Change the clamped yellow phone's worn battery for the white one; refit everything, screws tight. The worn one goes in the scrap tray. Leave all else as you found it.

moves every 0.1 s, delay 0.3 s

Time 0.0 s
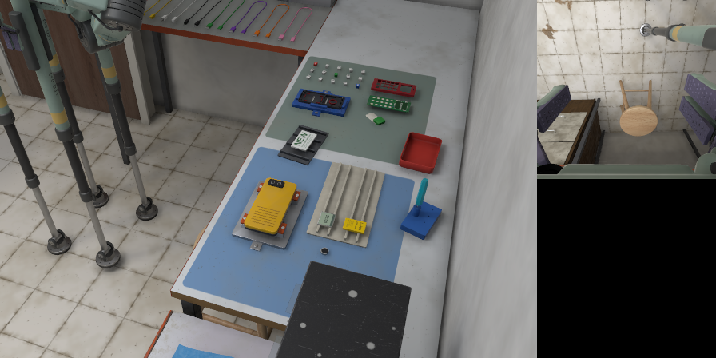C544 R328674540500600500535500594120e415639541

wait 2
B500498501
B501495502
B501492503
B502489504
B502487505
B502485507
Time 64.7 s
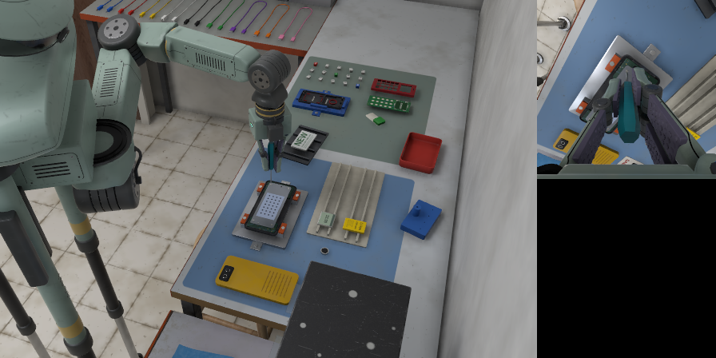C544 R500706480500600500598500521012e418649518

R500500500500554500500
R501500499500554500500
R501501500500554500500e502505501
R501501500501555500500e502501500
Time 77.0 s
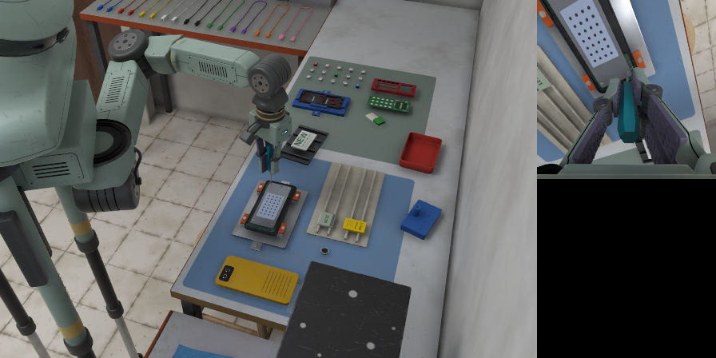C544 R500708479500600500428500569012e421659521

R500501500500449500500
R500501500500446500500
R500501500500446500500e496477493
R500501500500446500500
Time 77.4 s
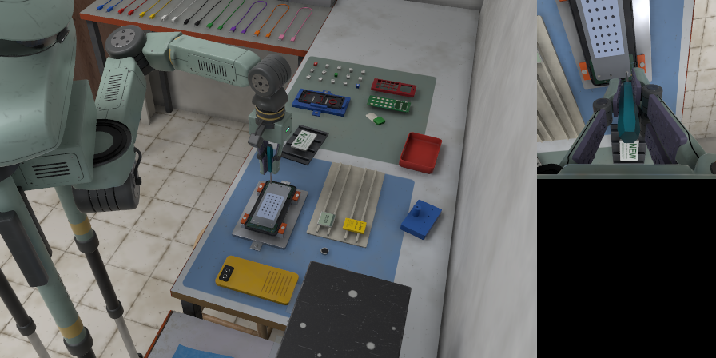C544 R500708479500600500407500536012e420656520

R500501500499445500500e499495498
R500501501499446500500
R500501500499447500500e501504501
R500501500500445500500e501501500
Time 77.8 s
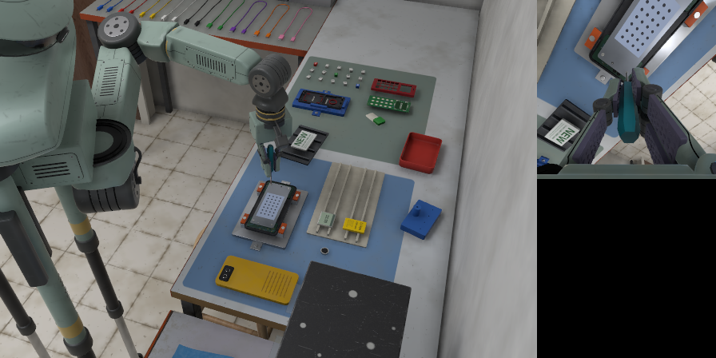C544 R500708479501600500414501449012e418647517

R500501500500447500500e501502501
R500501500499447500500e500501500
R500501500499447500500e499498499
R500501500500446500500e500500500
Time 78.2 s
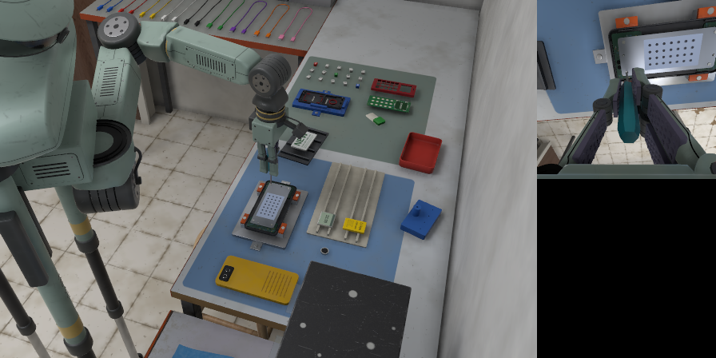C544 R500708479500600500476500403012e418647517

R500501500500445500500e500501501
R500501500500446500500e501505502
R500501500499445500500
R500501500500446500500e500503501
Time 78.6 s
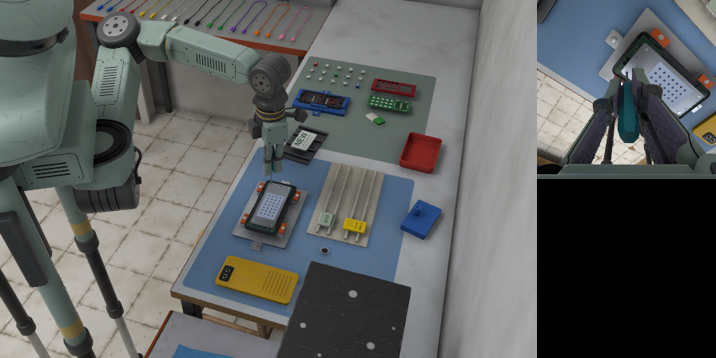C544 R500708479500600500551500414012e418647517

R500501500500445500500e500502501
R500501500500447500500e501506502
R500501500500447500500e499499500
R500501499500446500500
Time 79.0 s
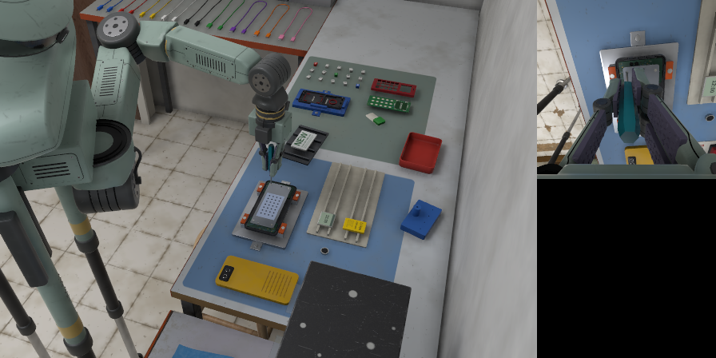C544 R500708480500600500597500477012e418647517

R500501499500446500500
R500501500500449500500e497487495
R500501500500467500500
R500500500e500503502
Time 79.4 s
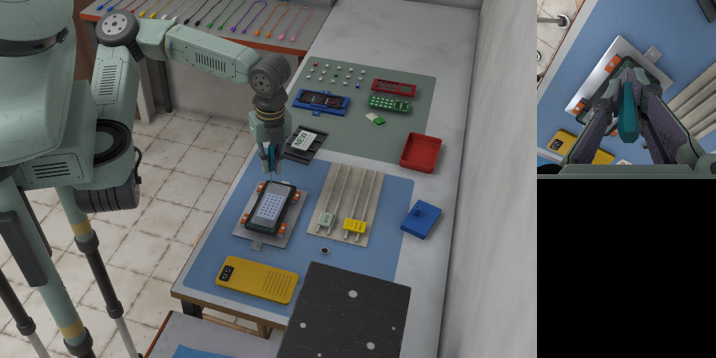C544 R500708479500600500585500552012e417643515

R500497500500498500500e500507503
R500493500500504500500e501509504
R500494500500522500500e502515506
R500497500500542500500
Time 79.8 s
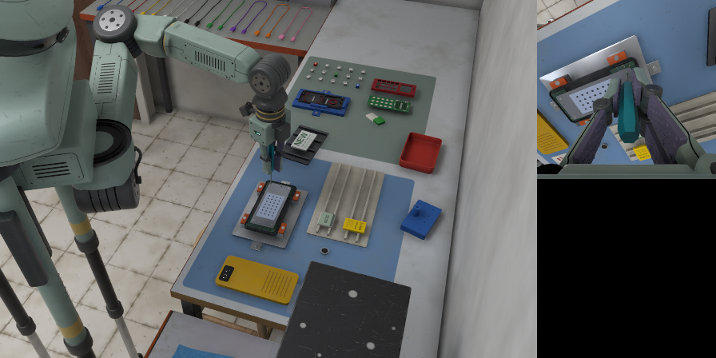C544 R500708479500600500567500574012e417642515

R500501500500552500500
R501500501500554500500e504515505
R501501501500554500500
R500500500501553500500
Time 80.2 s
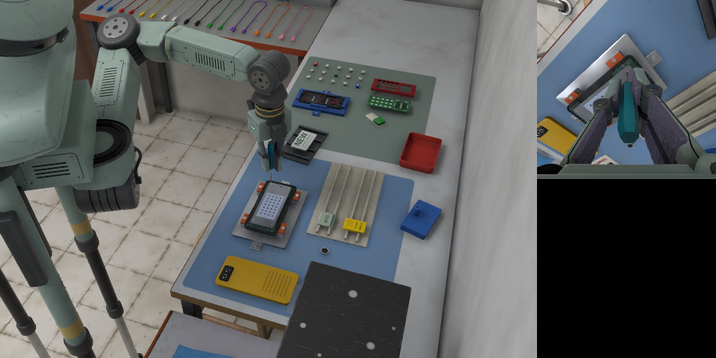C544 R500706479500600500591500542012e418648517

R500501500501554500500
R501500500500555500500
R501501500500555500500e504514503
R500500500500554500500e501501500
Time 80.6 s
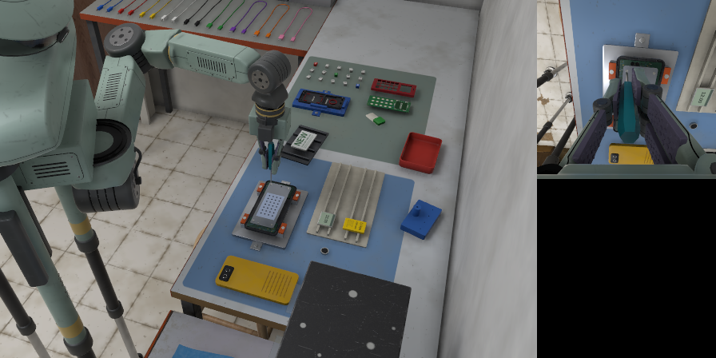C544 R500706480500600500594500466012e420655520

R500500500501554500500
R500500500500554500500e499496499
R501501500500554500500e500497499
R500500500500553500500e501502500
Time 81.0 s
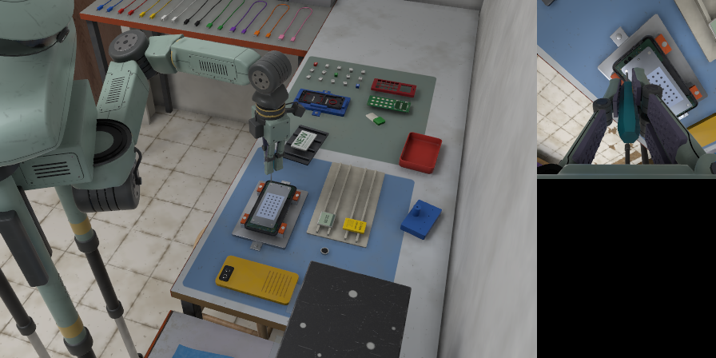C544 R500706479500600500542500409012e421660521

R500500499500554500500e500499500
R500500499500555500500
R500500500500553500500e500500500
R500501500500554500500e499500500
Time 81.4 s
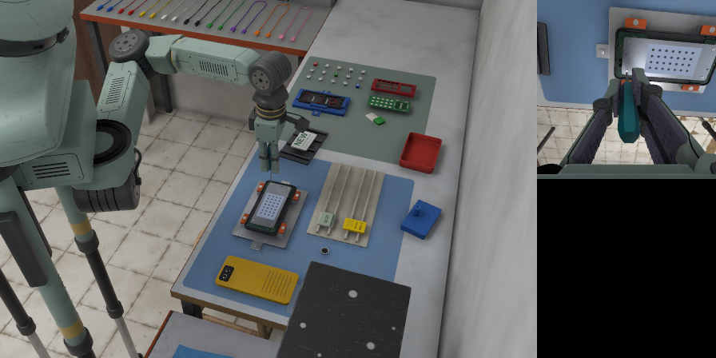C544 R500707479500600500455500411012e421659521

R500500500500554500500
R500500500500555500500e499498500
R500501500500554500500
R499500500501554500500e500500500
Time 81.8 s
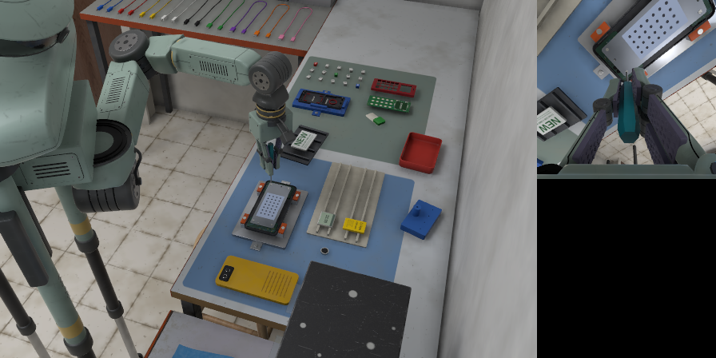C544 R500707479500600500405500469012e422661521

R500500499500554500500e500496499
R500500500500550500500
R500502500500533500500
R500504500
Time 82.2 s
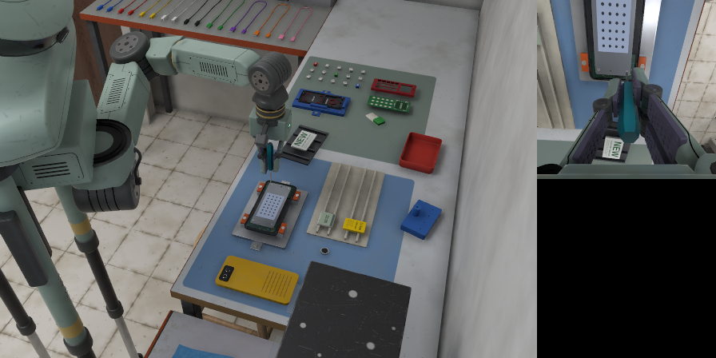C544 R500707479500600500407500536012e421661521

R500503499
R500501498500500500500
R500501500
R499501502
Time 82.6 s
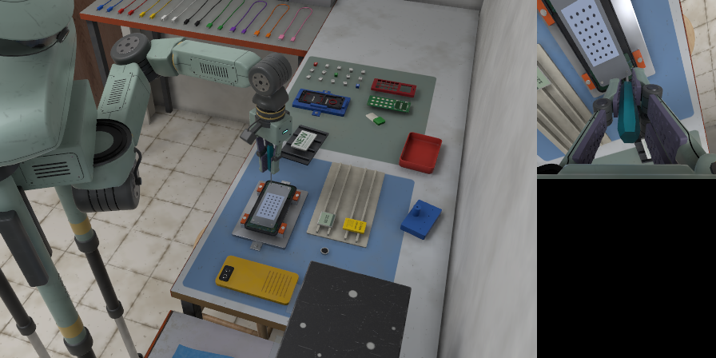C544 R500708479500600500427500568012e422662521

R499501501
R499501498
R499500499
R499500502
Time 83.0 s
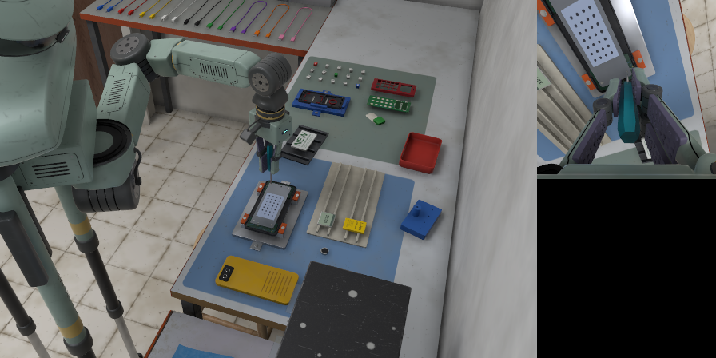C544 R500708479500600500427500569012e422662521

R500500502
R500501500
hold
hold
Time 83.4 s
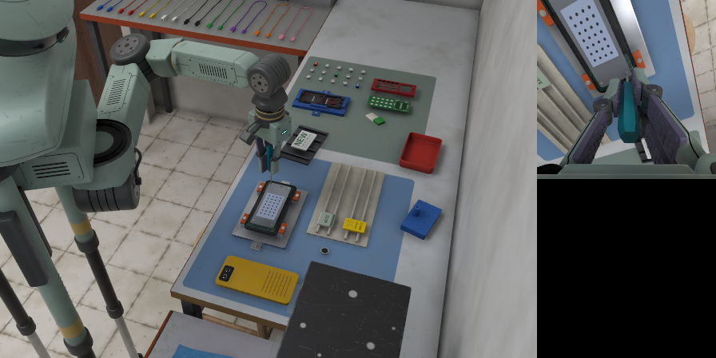C544 R500708479501600499427501569012e421662521

hold
R500501500500477500500
R501501500500455500500
R501501500500445500500e495478495
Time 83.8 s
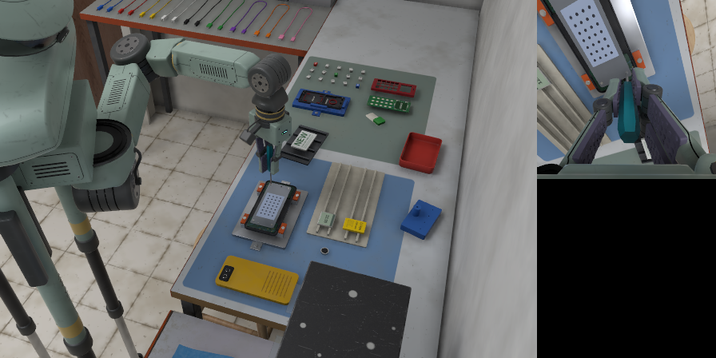C544 R500708479500600500427500568012e421662521

R501501500500444500500
R500501500500445500500
R500501500500445500500
R500501500500444500500
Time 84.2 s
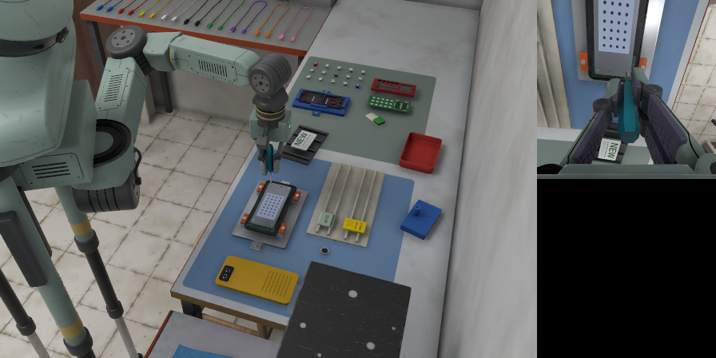C544 R500708479500600500400500503012e420654519

R500501500500444500500e498493498
R500501500500445500500e499498500
R500501500499444500500e500505502
R500501500499444500500e499500500
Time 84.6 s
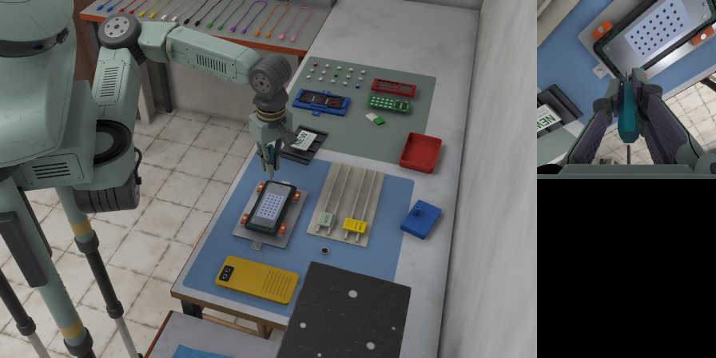C544 R500708479500600500429500429012e418647517

R500501500500444500500e499501501
R500501500500444500500e499499500
R500501500500445500500e499504502
R500501500499444500500e499502501
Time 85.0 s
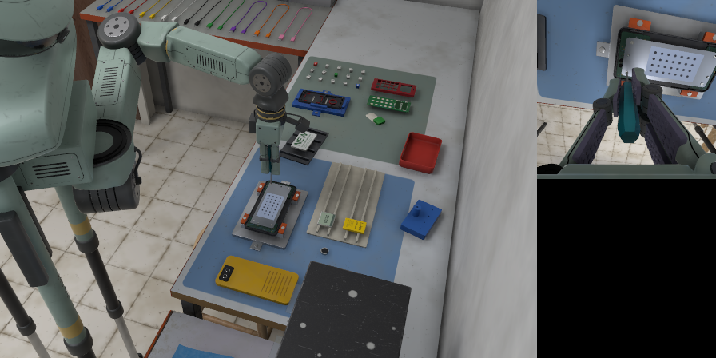C544 R500708479500600500504500400012e418647517

R500501500500444500500e498498500
R500501500500443500500e499500500
R500501500500444500500e499500500
R500501500500444500500e500503501
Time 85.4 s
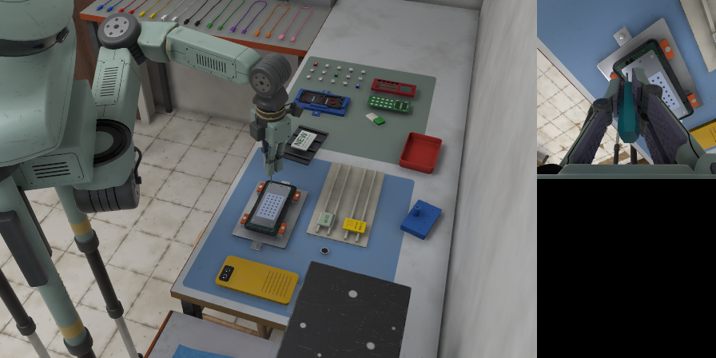C544 R500708480500600500568500426012e418647517

R500501500500448500500
R500501500500466500500
R500501500500487500500e499498500
hold
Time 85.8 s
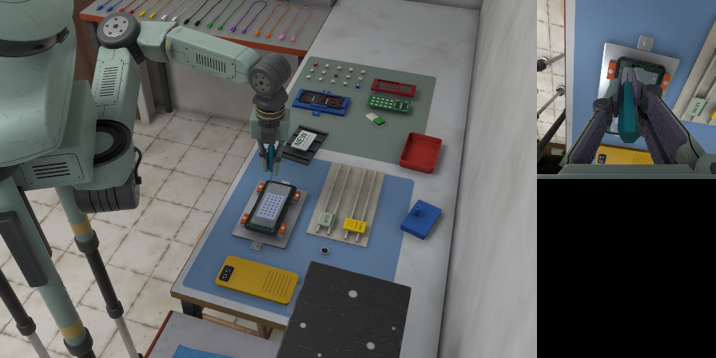C544 R500708479500600500600500507012e418646517

hold
R500500499
R500498499
hold
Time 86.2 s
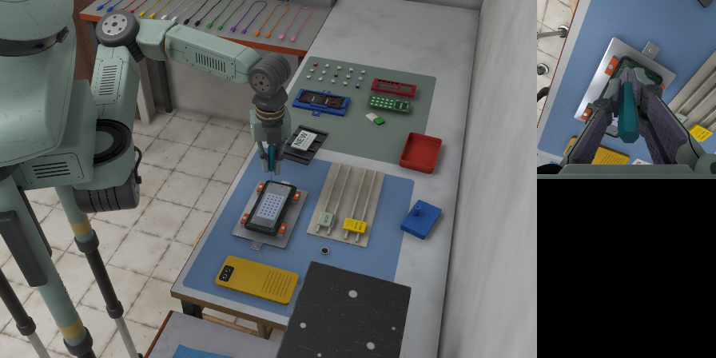C544 R500708480500600500598500519012e418646517

R501499501
R500499501
R499499500
R499495499500501500500
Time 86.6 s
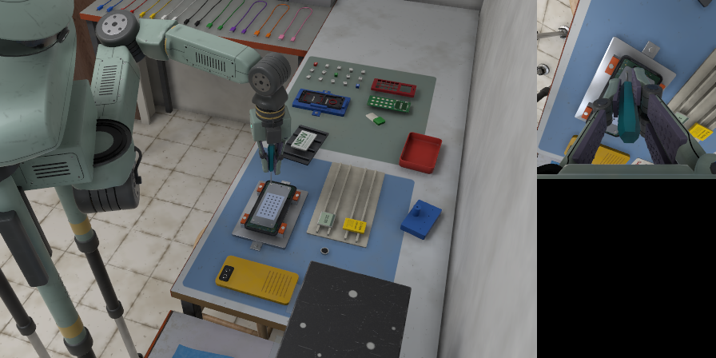C544 R500708479500600500598500518012e418645517

R499491499500505500500
R499490497500516500500
R498492495500528500500
R497495492500540500500
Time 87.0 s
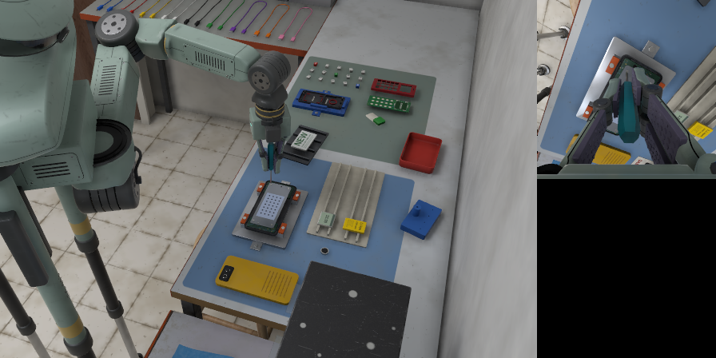C544 R500706479500600500599500517012e418645516

R497498491500548500500
R497500490500552500500e509522507
R497500490500552500500e510523506
R497500489500553500500
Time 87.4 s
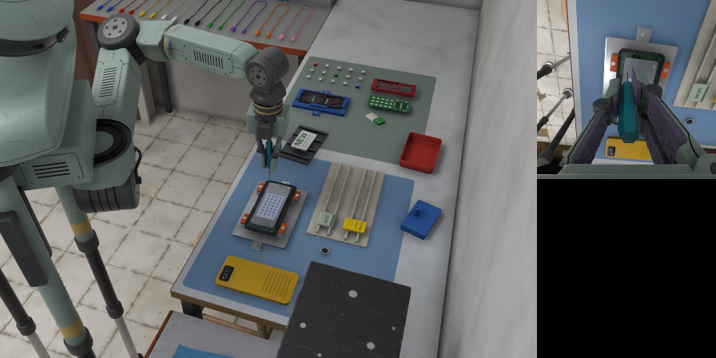C544 R499703477500600500596500470012e418648517

R497501489501552500500e505503501
R496501490501552500500e504500500
R496500490500553500500e504499499
R497501489499553500500e503501500
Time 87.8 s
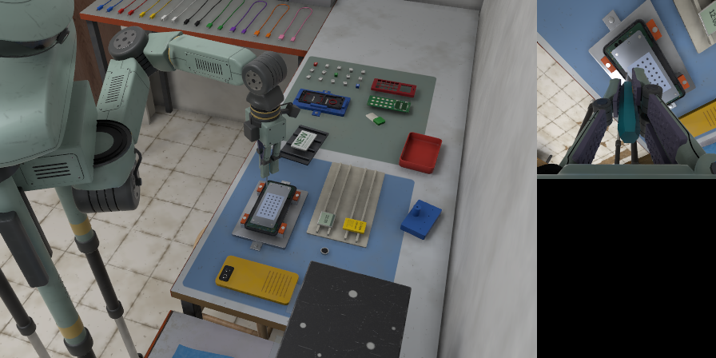C544 R498703472500600500549500413012e422657520

R497501489500553500500e505502500
R496501490500553500500e504499499
R496501490500553500500e505503500
R496500490500553500500e504498499
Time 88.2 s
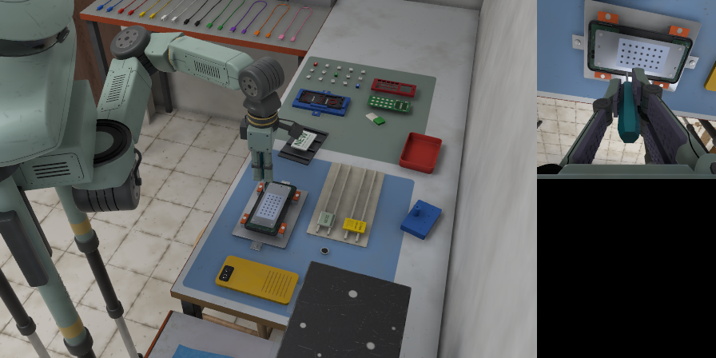C544 R496704467500600500464500407012e424657520

R497500490500552500500e506502500
R497501489500553501500e506499500
R497501489500553500500e505501500
R496500490500554500500e507504500
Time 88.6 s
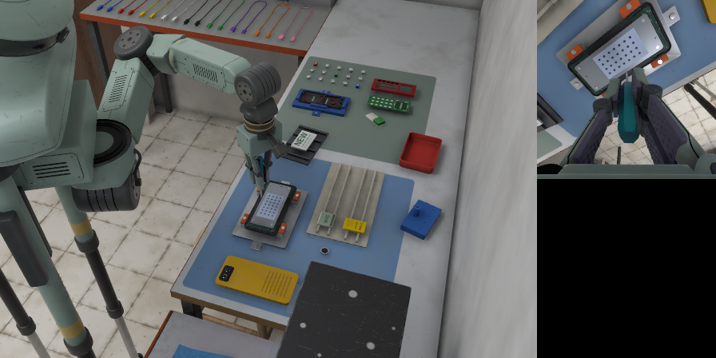C544 R494704464501600500414501449012e425657520

R496500490500552500500e505501500
R497501489500553500500e508504500
R497501489500554500500e506498499
R497501490500553500500e508502499
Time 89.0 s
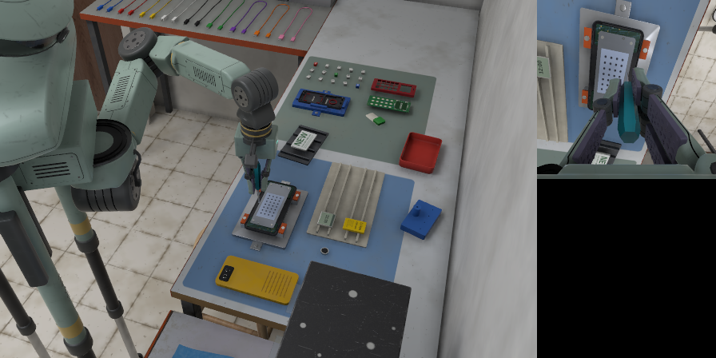C544 R493704459500600500403500524012e427658520

R496501490500552500500e507501499
R496501490500551500500e507502499
R497500491500549500500e508504500
R498500492500541500500e504496499
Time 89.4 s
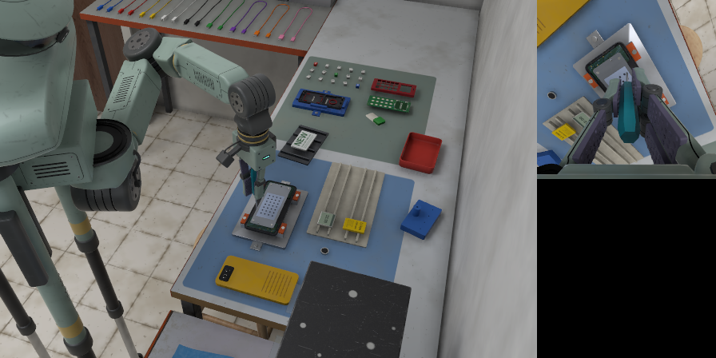C544 R491704454500600500456500590012e431659520

R498500493500533500500e504495498
R498500496500522500500
R499500498500514500500
R500500499
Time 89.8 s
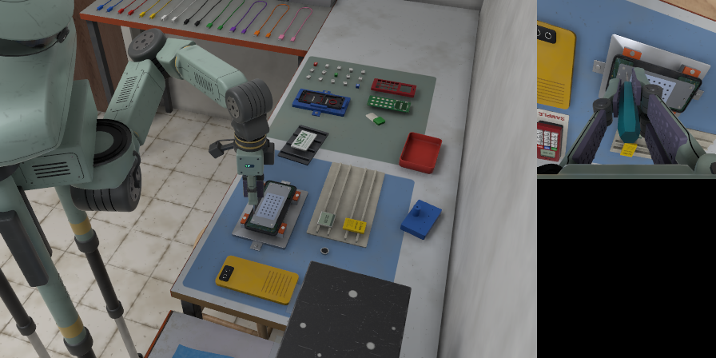C544 R490704451500600500516500599012e433658519

R500500499500502500500
hold
hold
R500503500
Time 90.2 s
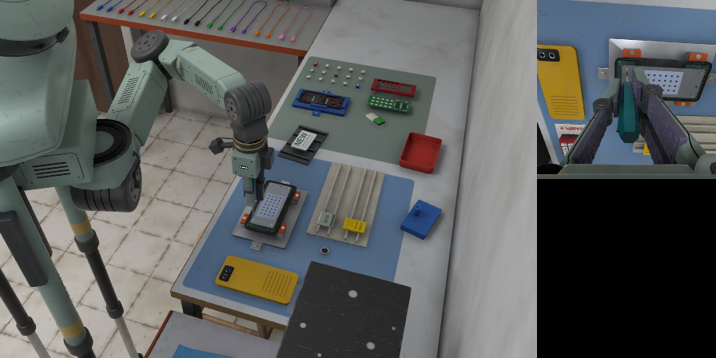C544 R490705450500600500528500596012e435659520

R500506500
R500507500
R500506500
R501505500
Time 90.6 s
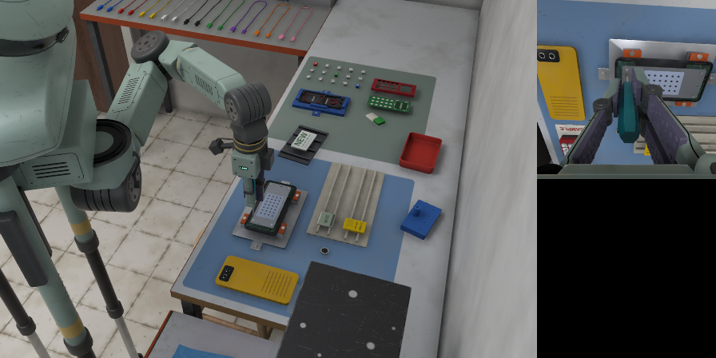C544 R490705450500600500528500596012e434660520

R501504500
R499502500
R498501500
R500501501
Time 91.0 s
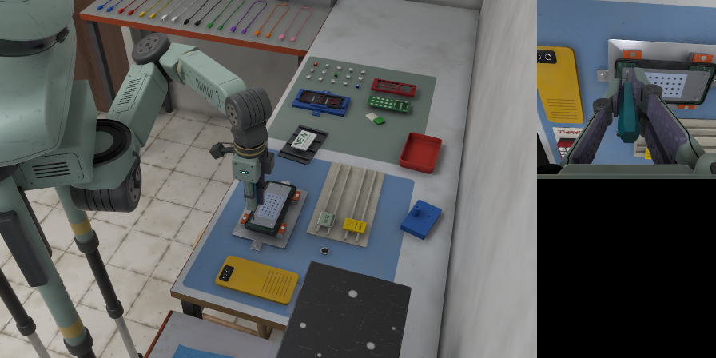C544 R490708450500600500528500596012e435661520

R502501502
R500501501
R498501500
R499501500
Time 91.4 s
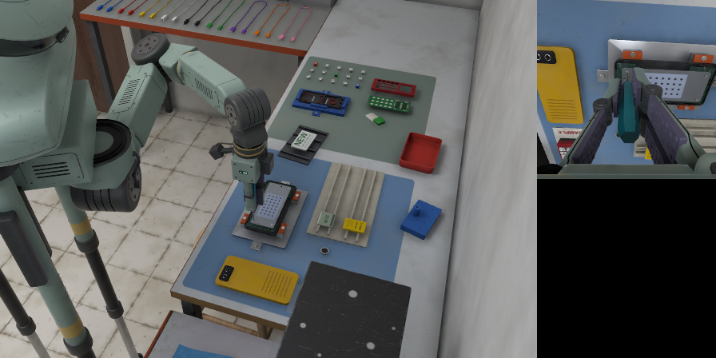C544 R490708450500600499528501596012e434662520

R502501501
R501501501
R500501500
hold
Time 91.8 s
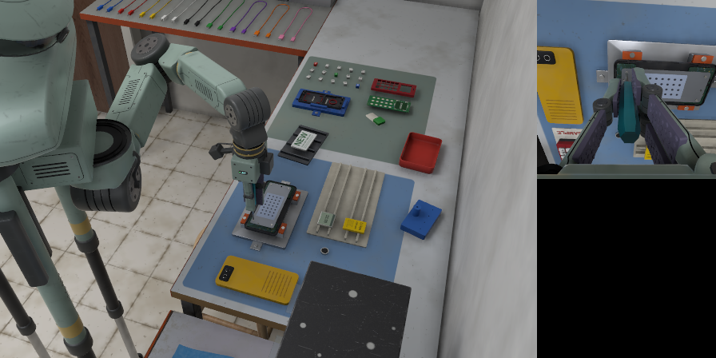C544 R490708450500600500528500596012e434662520

hold
hold
R500501500500478500500
R500501499500457500500e492477496
R500501499500447500500
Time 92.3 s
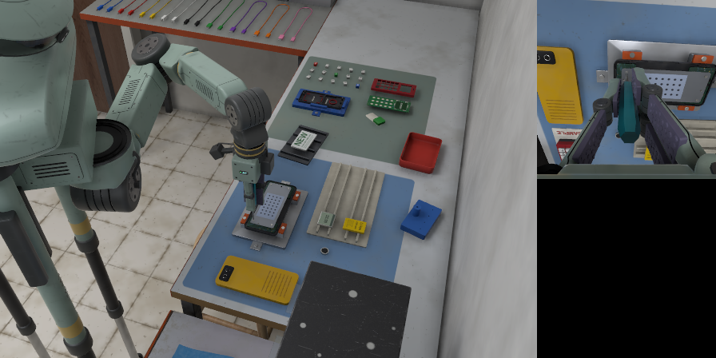C544 R490708450500600500528500596012e434662520

R500501500500448500500
R501501500500446500500
R501501500500447500500e495482495
R501501500500447500500e497489496
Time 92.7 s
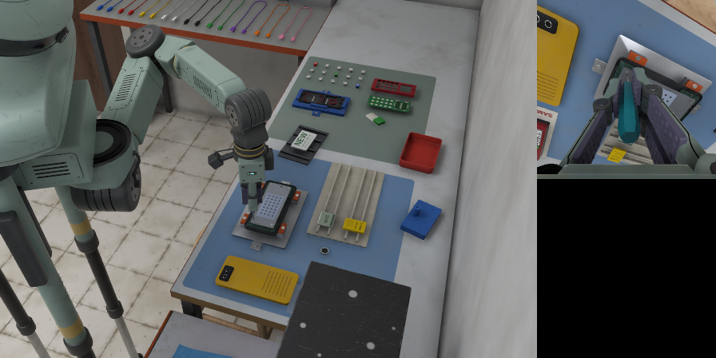C544 R490708450500600500470500595012e431652518

R500501500500447500500e499497499
R500501500500447500500e500498499
R500501500500446500500e501504502
R500501500500447500500e501503501
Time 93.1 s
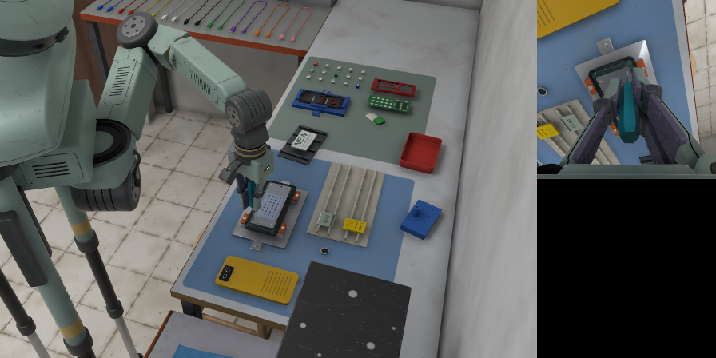C544 R490708450500600500412500548012e429646516

R500501500500447500500e500503502
R500501500499448500500e498498499
R500501500499447500500e499500500
R500501500500446500500e502504501
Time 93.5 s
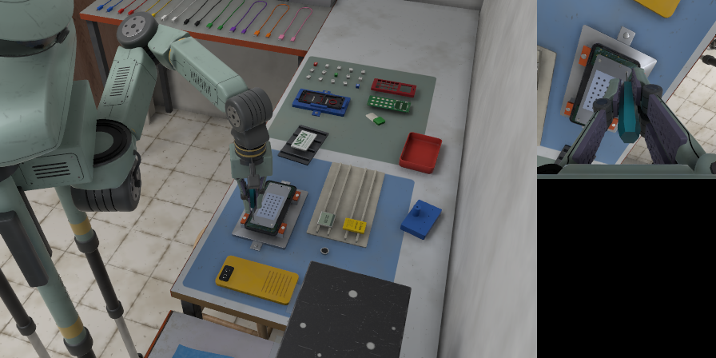C544 R490708450500600500404500472012e430647517

R500501500500448500500e500502501
R500501500500448500500e499501501
R500501500500448500500e498499501
R500501500500447500500e500503502
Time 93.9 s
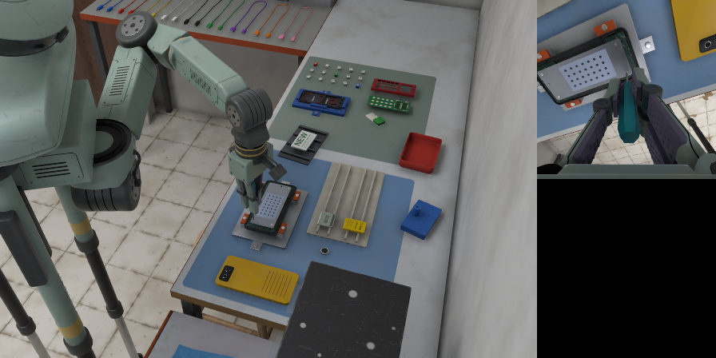C544 R490708450500600500443500418012e429647517

R500501500500447500500e498498500
R500501500500448500500e499500501
R500501500500446500500e498499501
R500501500500447500500e500503502
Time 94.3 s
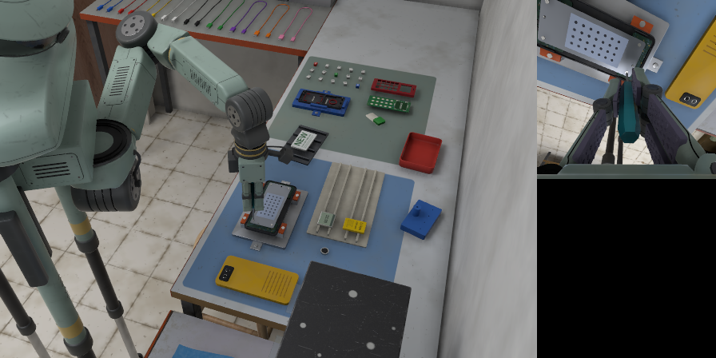C544 R490708450500600500525500403012e429646516

R500501500500446500500e499499500
R500501500500446500500e499499500
R500501500500447500500e496491497
R500501500500448500500
